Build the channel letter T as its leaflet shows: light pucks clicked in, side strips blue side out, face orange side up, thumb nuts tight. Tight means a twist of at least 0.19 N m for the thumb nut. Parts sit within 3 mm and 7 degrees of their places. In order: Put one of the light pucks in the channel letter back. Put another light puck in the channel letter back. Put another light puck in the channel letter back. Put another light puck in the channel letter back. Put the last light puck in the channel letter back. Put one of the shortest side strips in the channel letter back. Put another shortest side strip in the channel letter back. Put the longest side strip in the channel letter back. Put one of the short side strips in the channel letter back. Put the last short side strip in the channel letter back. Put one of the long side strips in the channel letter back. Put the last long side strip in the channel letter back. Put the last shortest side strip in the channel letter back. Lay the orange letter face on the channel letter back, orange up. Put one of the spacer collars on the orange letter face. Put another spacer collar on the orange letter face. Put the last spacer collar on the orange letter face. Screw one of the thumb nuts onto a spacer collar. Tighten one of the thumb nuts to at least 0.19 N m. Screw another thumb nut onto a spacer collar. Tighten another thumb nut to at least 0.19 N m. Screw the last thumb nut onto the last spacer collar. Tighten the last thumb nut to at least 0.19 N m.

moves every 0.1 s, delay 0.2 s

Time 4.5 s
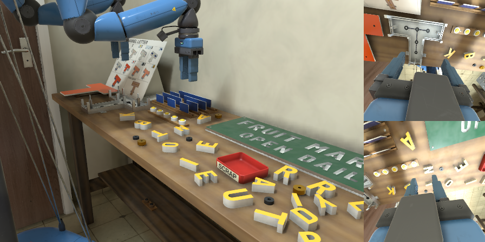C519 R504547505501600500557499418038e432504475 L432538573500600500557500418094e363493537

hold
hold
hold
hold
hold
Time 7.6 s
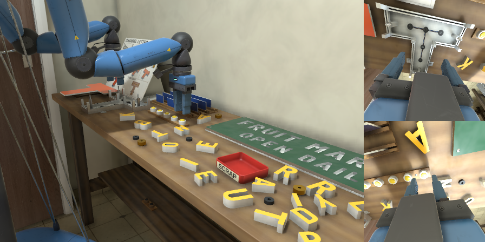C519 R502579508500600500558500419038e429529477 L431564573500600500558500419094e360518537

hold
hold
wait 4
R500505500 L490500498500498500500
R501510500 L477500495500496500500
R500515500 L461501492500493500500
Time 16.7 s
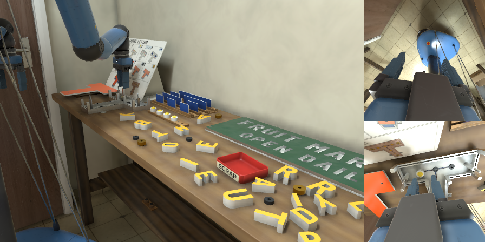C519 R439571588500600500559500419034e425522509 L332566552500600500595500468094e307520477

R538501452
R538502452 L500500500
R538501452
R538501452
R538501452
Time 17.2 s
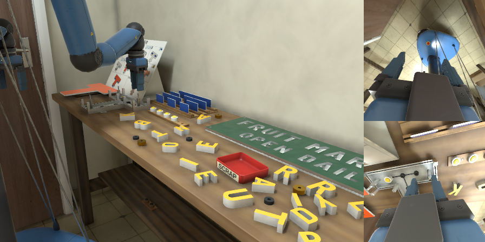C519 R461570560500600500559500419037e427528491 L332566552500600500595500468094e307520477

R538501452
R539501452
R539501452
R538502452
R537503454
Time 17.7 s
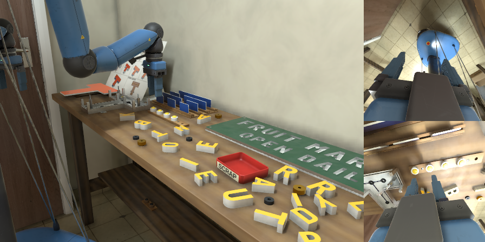C519 R480570536500600500559500419037e426529480 L332566552500600500595500468094e307520478

R531508462
R523515471
R513517484
R504516494
R501510499
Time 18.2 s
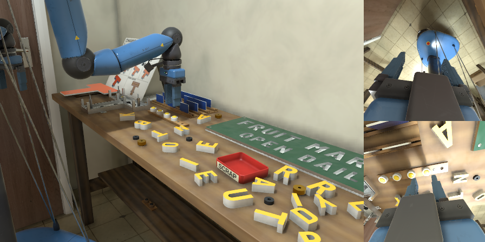C519 R494576519500600500559500419037e427530477 L332566552500600500595500468094e307520478

R500503500500500500500
hold
hold
R500506500
R500512501
R500515501
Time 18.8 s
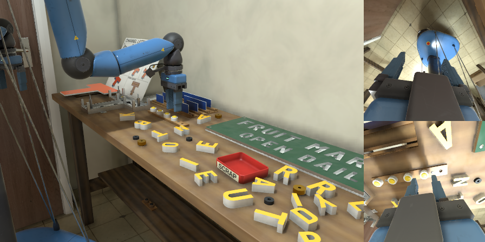C519 R495579518500600500559500419037e427530477 L332566552500600500595500468094e307520478

R501517500
R501514500
R500510500
hold
hold
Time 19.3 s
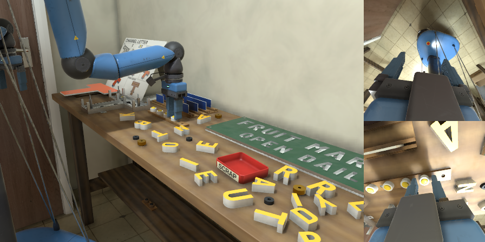C519 R495587519500600500559500419037e427530477 L332566552500600500595500468094e307520478

hold
R500500500500500500463
hold
hold
hold
hold
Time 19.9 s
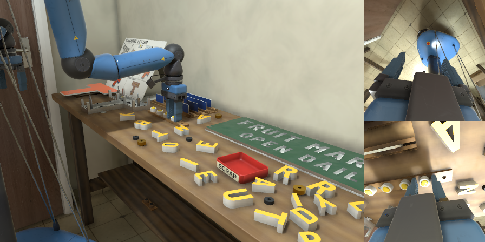C519 R495588519500600500559500419025e427530477 L332566552500600500595500468094e307520478

hold
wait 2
R500494500
R500487500
R499474500
R498464503
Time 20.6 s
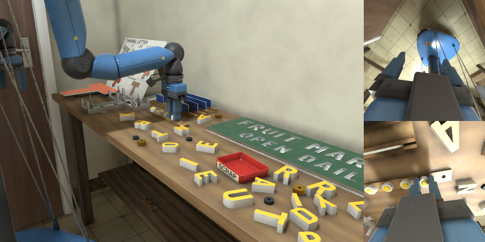C519 R495585519500600500559500419024e427530477 L332566552500600500595500468094e307520478

R491466512
R482474522
R472485534
R465495543
R462499546
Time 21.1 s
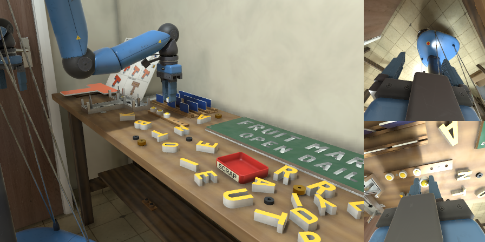C519 R487570528500600499559499419024e427529479 L332566552500600500595500468094e307520478

R462500547
R462500547
R462500547
R462500548
R461500548
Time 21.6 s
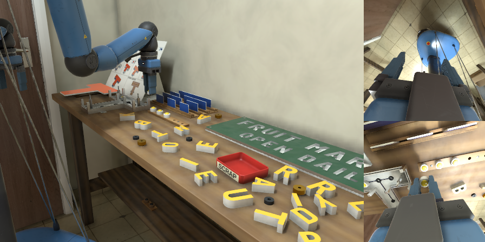C519 R466569553500600499559499419024e427529486 L332566552500600500595500468094e307520478

R462499547
R463500546
R467505541
R473512534
R484523520
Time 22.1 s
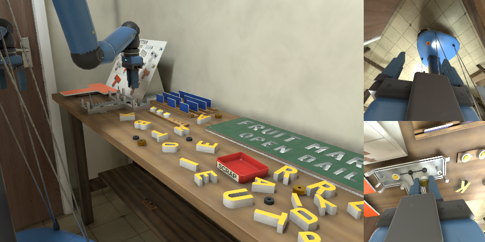C519 R444571579500600499559499419024e426525502 L332566552500600500595500468094e307520478

R493532508
R499529502
R501520500
R501510500
R500503500
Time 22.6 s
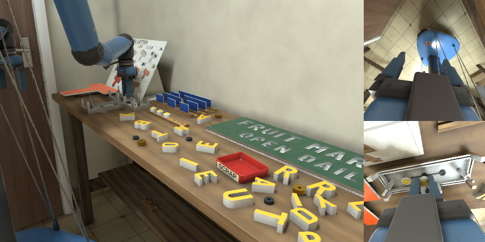C519 R441583583500600500559500419024e425524505 L332566552500600500595500468094e307520478

hold
hold
R500503500
R500507500
R500507500
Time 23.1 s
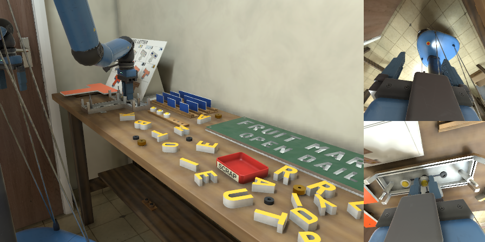C519 R441585583500600500559500419024e425524505 L332566552500600500595500468094e307520478

R499505500
R500504500
hold
hold
R500505500
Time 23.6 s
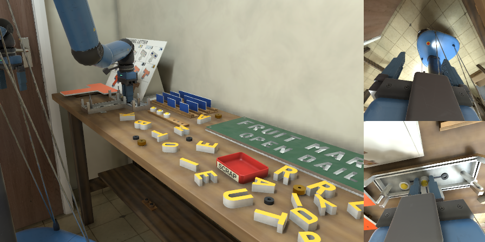C519 R441587583500600500559500419024e425524505 L332566552500600500595500468094e307520478

R500509500
R500512500
R500515500
R500516499
hold
hold
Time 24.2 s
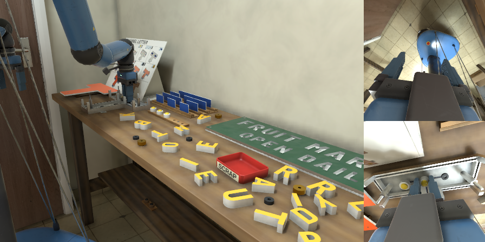C519 R441587583500600501559500419024e426523506 L332566551500600500595500468094e307520477

R500517499
R500519499
hold
R500518500
hold
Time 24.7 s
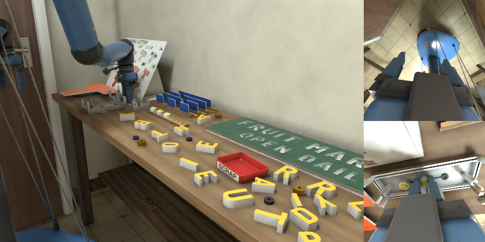C519 R441587583500600500559500419024e426523506 L332566551500600500595500468094e307520477

hold
R500514500
R500509500
R500504500
R500501500500500500510
R500500500
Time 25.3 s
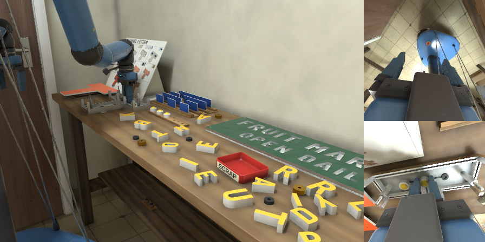C519 R441587583500600500559500419024e425524505 L332566552500600500595500468094e307520478

hold
hold
hold
hold
hold
